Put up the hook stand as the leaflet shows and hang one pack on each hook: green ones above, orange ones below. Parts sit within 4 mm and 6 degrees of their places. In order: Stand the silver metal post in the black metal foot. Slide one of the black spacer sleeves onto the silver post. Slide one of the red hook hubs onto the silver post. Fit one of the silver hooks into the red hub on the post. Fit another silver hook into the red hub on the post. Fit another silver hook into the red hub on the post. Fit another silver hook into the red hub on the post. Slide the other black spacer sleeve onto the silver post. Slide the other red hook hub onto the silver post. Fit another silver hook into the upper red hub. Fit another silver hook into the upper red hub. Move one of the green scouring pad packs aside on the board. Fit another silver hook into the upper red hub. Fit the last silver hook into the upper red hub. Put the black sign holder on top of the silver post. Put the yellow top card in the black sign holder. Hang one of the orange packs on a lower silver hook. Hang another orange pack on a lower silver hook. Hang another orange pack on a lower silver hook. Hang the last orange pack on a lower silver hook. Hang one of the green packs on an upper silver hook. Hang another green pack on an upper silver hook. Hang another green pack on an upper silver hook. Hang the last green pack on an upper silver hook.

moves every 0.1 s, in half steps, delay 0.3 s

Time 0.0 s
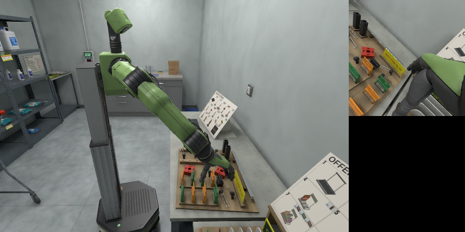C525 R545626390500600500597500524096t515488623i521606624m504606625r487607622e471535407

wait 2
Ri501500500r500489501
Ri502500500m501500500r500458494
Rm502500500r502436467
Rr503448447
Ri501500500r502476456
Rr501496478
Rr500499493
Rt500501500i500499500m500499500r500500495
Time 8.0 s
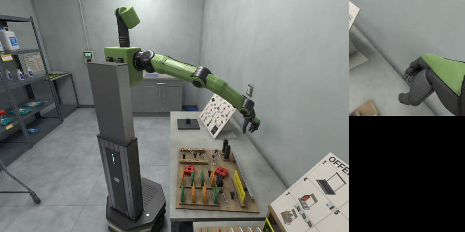C525 R616629486494599513592501539036t515522624i524572625m506573625r490540566e537545483

R463550414491530498500
R458548413491528498500
R454544415490528499500
R453540422490526499500
R461532438493520499500
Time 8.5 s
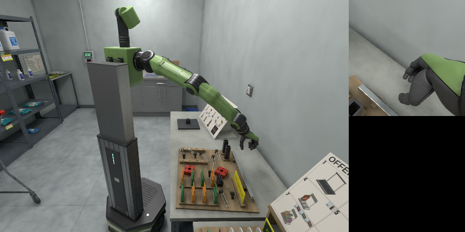C525 R606645460499600507600500509036t515522624i524572625m506573625r490540566e528554473

R471522460494514500500
R485510480496508499500
hold
R500500500
R499500502
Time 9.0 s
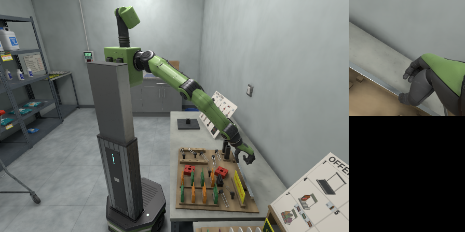C525 R597652446500600501600500493036t515522624i524572625m506573625r490540566e522558469

hold
R502496501500498500500
R504492501
hold
hold
hold
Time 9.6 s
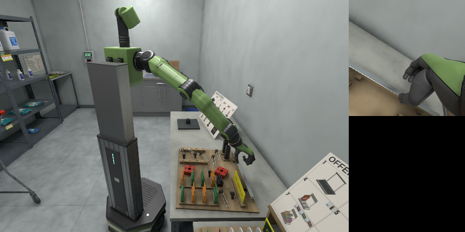C525 R597652445500600500600500493036t515522624i524572625m506573625r490540566e522558469

R499504502
R499516502e500516500
R500534500e500532500
R501548498e500548500
R503552500e497552500
R502552501e497550500
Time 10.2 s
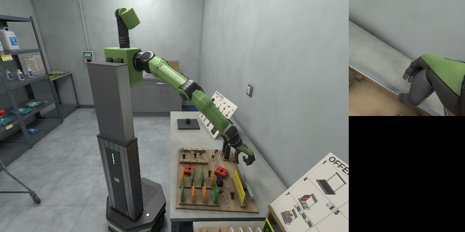C525 R597655446500600500600500493036t515522624i524572625m506573625r490540566e522561469

R500544500e500544500
R501530498e506532500
R501514498
hold
hold
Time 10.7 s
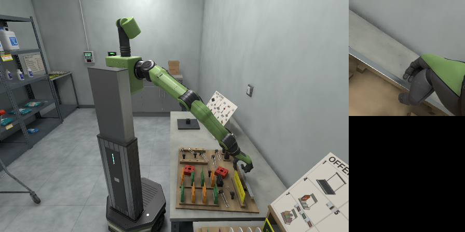C525 R597667446501600500600499493036t515522624i524572625m506573625r490540566e522572469

hold
hold
Rt500503500i500496500m500497500
Rt500504500i500495500m500496500
Ri500495500m500496500
Rt500503500i500495500m500496500
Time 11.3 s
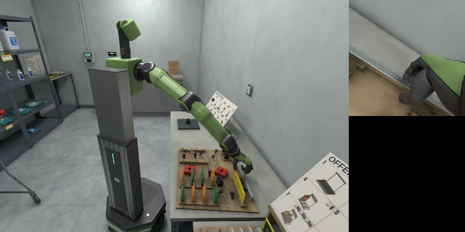C525 R597668445500600500600500493036t515522624i524572625m506573625r490540566e522574469

Rt500503500i500495500m500496500
Ri500495500m500496500
Rt500503500i500495500m500496500
Rt500503501i500500499m500496501
Rt500503500i500501499m500496500
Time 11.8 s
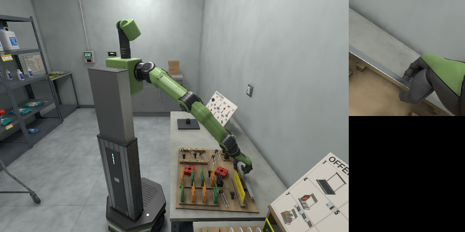C525 R598668445500600500600500493025t515526624i524565625m506567625r490540566e522574469

Rt500504500i500502500m500495500
Rt500505500i500502501m500499500
hold
Rt500502499i500499500m500498499
Rt500508497i499495498m500494497r500500498
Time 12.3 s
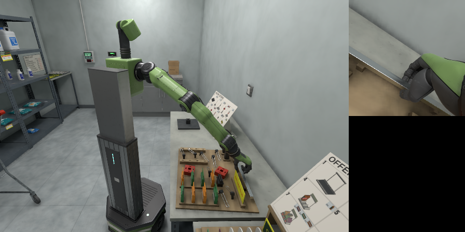C525 R598668445500600500600500493016t515531624i524564625m506561626r490540566e522574469

Rt501513495i499492498m499490496r500500497
Rt501515495i499493498
Rm499490496r500500497
R499496502r500500497
R500488500e502488501
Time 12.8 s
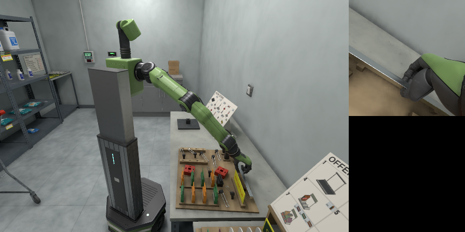C525 R598668445500600500600500493012t515534624i523561624m506560625r490540564e522574469

R500472500t501515495r500500497e500472500
R499458502e500458500
R497450500i499495498r500501497e503450500
R497452500e500452500
R499464502e500464500
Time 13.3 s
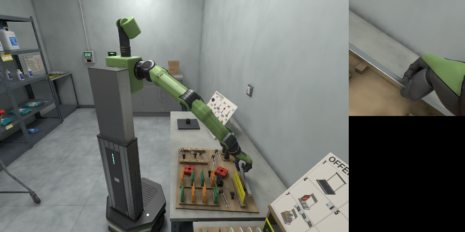C525 R598664445500600500600500493011t516534624i523561625m506559625r490540560e522571469

R499482502r500501498
hold
hold
hold
R500496500
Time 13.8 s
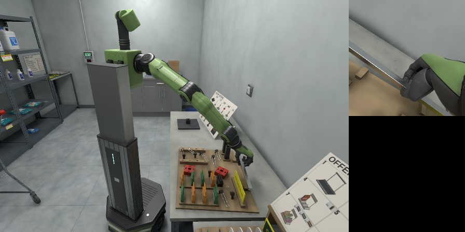C525 R597655446500600500600500493011t516534624i523561624m506559625r490542557e522561469

hold
R500486506503496503500
R502474510509492508500
R501458514517490514500
R497448519521488518500t499514495r500501500
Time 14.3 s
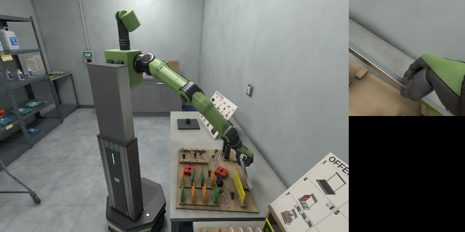C525 R598655446500600501600500493011t516534624i523561624m506559625r490542556e522561469

R495438522522486521500
R491432524520486522500
R487428528519486524500
R483428530519488524500
R482440524516490521500
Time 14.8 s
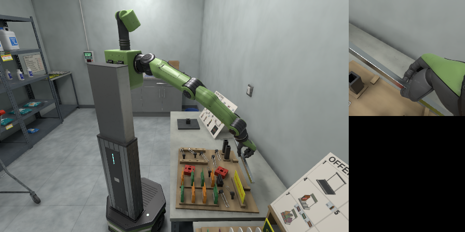C525 R597642451484597516599515506011t515534624i523561624m506560625r490543556e526557471

R485456518510494516500
R489476509505498509500
hold
hold
hold
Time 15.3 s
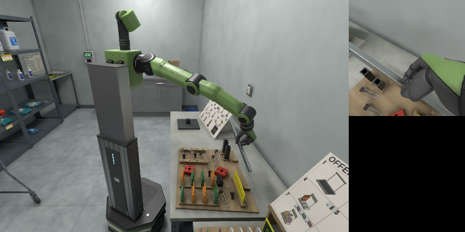C525 R593627457465590527593531517011t515534624i523561624m506560625r490543556e530552474

B498500500
B492500497
B482500493
B471500488
R494496492501500498500 B460501484
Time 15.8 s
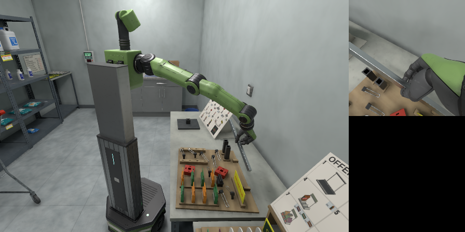C525 R592627457464589527593532518011t515534624i523561624m506560625r490543556e530552474

B451501480
R495498493 B444501478
B439501477
B435502475
B433502474
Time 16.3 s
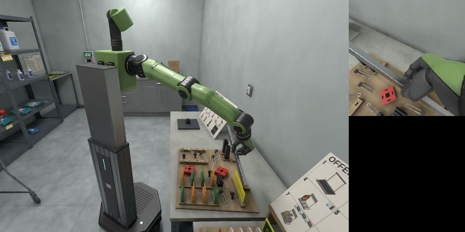C525 R578627430466589529594532513011t515534624i523561624m506560625r490543556e519552454

B433502475
B435502476
B439501477
B445501480
B452501482
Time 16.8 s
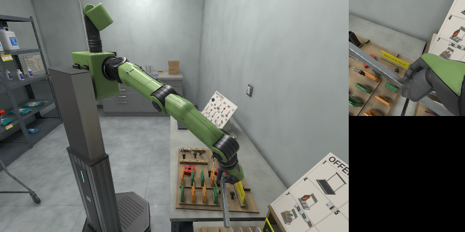C525 R550627384469589532595532504011t515534624i523561624m506560625r490543556e494552415

R502498507 B460501484
B469501489
B481500494
B492500499
B499500506
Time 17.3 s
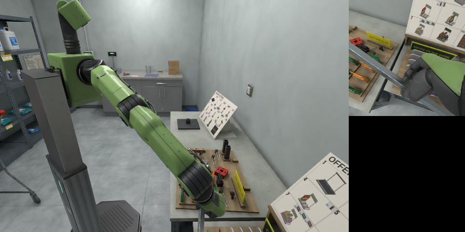C525 R525627352471589535595532497011t515534624i523561624m506560625r490543556e471552385

B501500519
B500500534
R499498502 B500500547
R499498502 B500500558
B500500566
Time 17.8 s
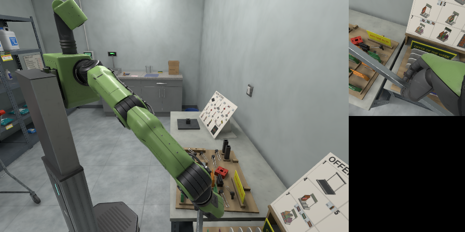C525 R527627355470589534595532500011t515534624i523561624m506560625r490543556e468552382

R502498507 B500500572
B500500574
R499496502 B500500572
B500500567
B500500559
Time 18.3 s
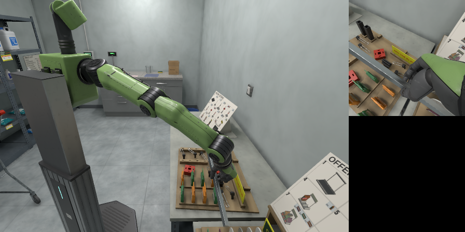C525 R548627395463589526592532522011t515534624i523561624m506560625r490543556e483552406

B500500549
R497498497 B500500536
R498498496 B500500521
hold
R498500493
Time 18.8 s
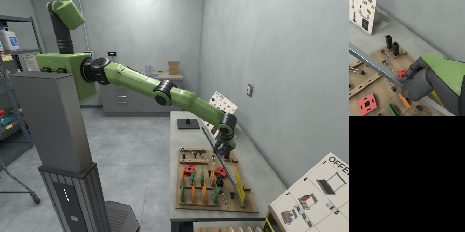C525 R558627436458589517585532542011t515534624i523561624m506560625r490543556e493551434

hold
R500498500
hold
hold
hold
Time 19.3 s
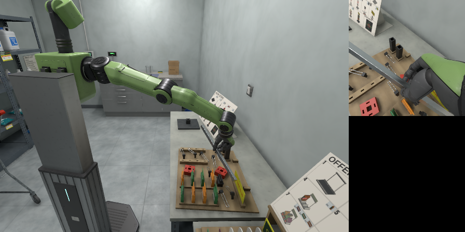C525 R558627439458590516584531544011t515534624i523561624m506560625r490543556e494551438

hold
R502510523504500498500
R504522551507498495500t499513495
R507528576509496495500
R505530590511496493500
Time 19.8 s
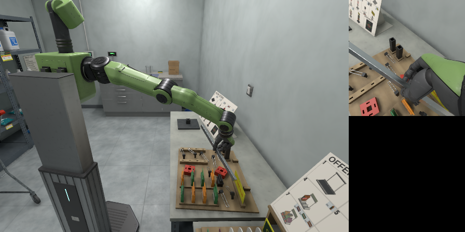C525 R558627440459590516584531544011t515534624i523561624m506560625r490543556e494551438

R503526599512496492500
R502520603514496493500
R499512607514496493500
R495510605514498493500
R492504606514498493500
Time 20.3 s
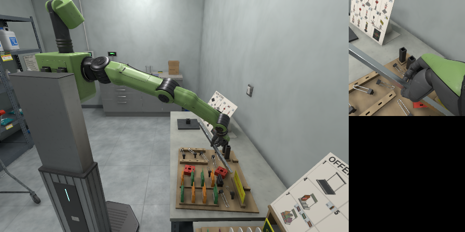C525 R560635463463590524584522549011t515534623i523561624m506560625r490543556e495551441

R492496606513496490500
R488492608513496490500
R482490605514498493500
R480484601514498493500
R479476600512498492500
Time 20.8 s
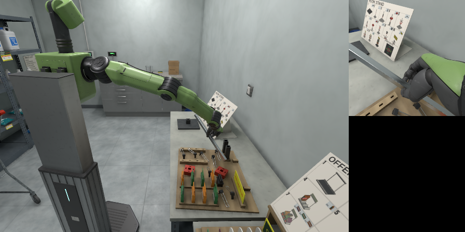C525 R559636492468589533584510554011t514534623i523561624m506560625r490543556e497550447

R479470597513498490500
R477466596515498492500
R473462595514498493500
R470458592512498492500
R468450591513498490500
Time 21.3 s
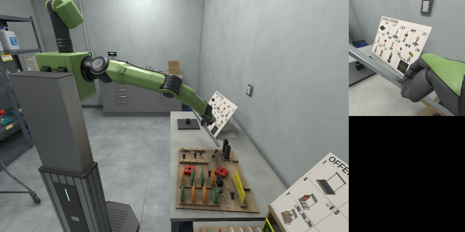C525 R553631520474586543583497556011t514534623i523561624m506560625r490543556e498548451

R466446587515498492500
R463444581515498492500
R464444574515500492500
R481446560519508495500t501514496i500495499
R500448547527514502500
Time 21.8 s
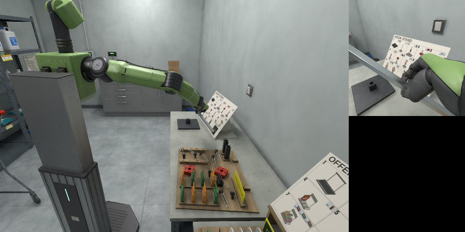C525 R546618545479582553581484557011t514534623i523561624m506560625r490543556e500546455

R509450542532518506500
R509450542530518507500
R507450545530518507500
R504450548532518509500
R500450550532516511500
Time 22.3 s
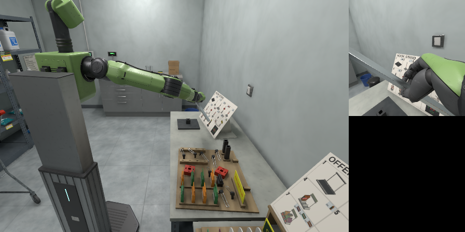C525 R544604560487569571586472543011t514534624i523560625m506560625r490543556e499551455

R499448551532516511500
R496442554531516513500
R491438558532514514500t502514495
R485432561531512516500
R483428561531510516500
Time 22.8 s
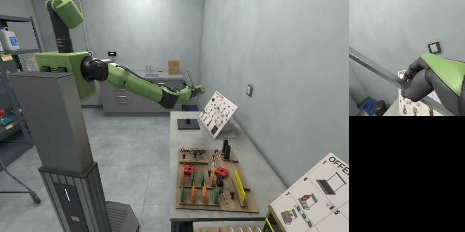C525 R545589574494545589594472520011t514534624i523560625m506560625r490543556e495565459

R479422563531508516500
R476420563530506517500
R471418559530504517500
R472420552526502516500
R477434540519502511500
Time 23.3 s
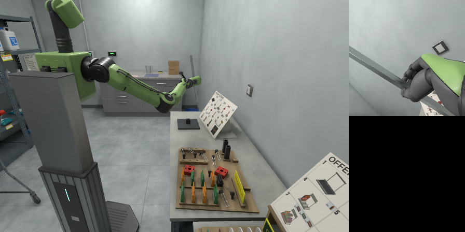C525 R540569591498517599599484505011t514534624i523560625m506559625r490543556e490577474

R483452527514500509500t503514496i499495498
R490474512
hold
hold
hold
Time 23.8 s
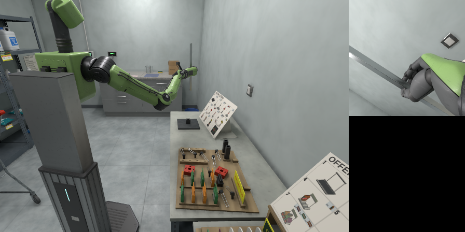C525 R534552603499498600600495501011t515534624i523560624m506559625r490543556e485581491

hold
R499504502e500508503
R499512502e500516503
R498522499e500524500
R498530499e501532498
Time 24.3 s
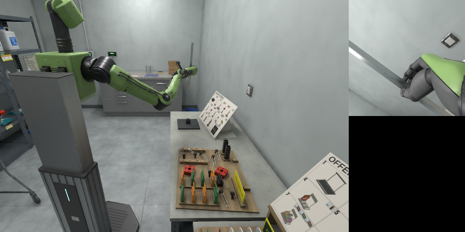C525 R534552603499498600600495501011t515534624i523561624m506559625r490543556e484581491

R498538499e500538500
R498546499e498542499
R498548499e498544499
R498546499e500544500
R497542500e500544500
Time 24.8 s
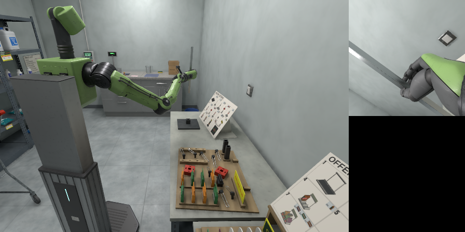C525 R534560603498498600600495501011t515534624i523561624m506559625r490543556e484588491

R497544500e500544500
R497542500e500544500
R500542500e500544500
R500542500e500542500
R498544499e500542500
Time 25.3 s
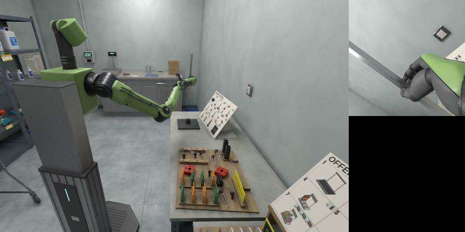C525 R534573603498498600600495502011t515534624i523561624m506559625r490543556e484600491

R498544499e500544500
R498544499e500544500
R497544500e500544500
R497544500e500544500
R498542499e500544500
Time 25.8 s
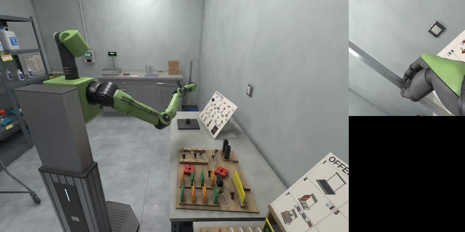C525 R534585603498498600600495502011t515534624i523561624m506559625r490543556e484612491

R498544499e500544500
R498544499e500544500
R497544500e500544500
R499542502e499544502
R500542500e500544500
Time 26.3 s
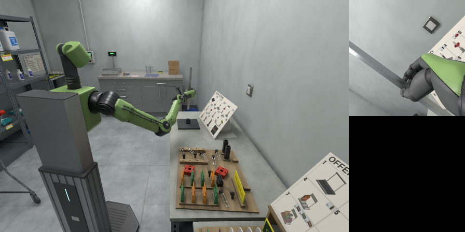C525 R534598603498498600600495502011t515534624i523561624m506559625r490543556e484624491

R498544499e500544500
R498544499e500544500
R498538499t501514495m500492497e500542500
R498530499e500538503
R498522499e500530503
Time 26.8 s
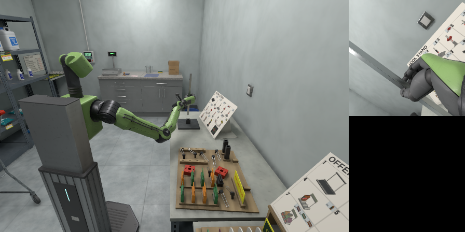C525 R534610603498498600600495502011t515534624i523561624m506559625r490543556e484637491

R500512500e502520504
hold
R497500500500500500500
hold
hold
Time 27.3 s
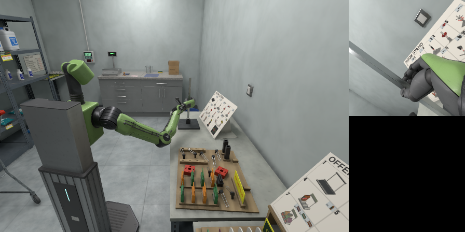C525 R534616603499498600600495501011t515534624i523561624m507559625r490543556e484645491

R500500500
R500502500
R502508501498500499500
R503514503
R503512503
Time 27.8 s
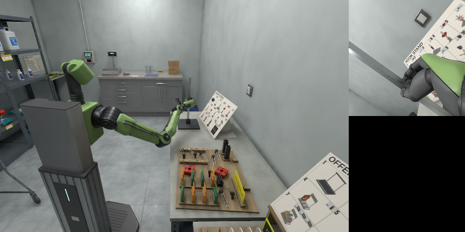C525 R534616603499498600600495501011t515534624i523561624m507559625r490543556e484646491

hold
hold
hold
hold
hold
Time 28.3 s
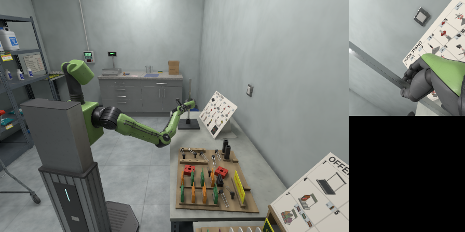C525 R534619603498499600600495502011t515534624i523561624m507559625r490543556e484646492

R497500500
hold
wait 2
R498504499
R498512499e501514498
R498518499e498520499
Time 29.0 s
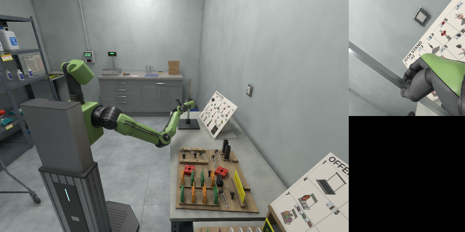C525 R534619603498499600600495502011t515534624i523561624m507559625r490543556e484646492

R500512500500500500500
R500502500
hold
hold
hold
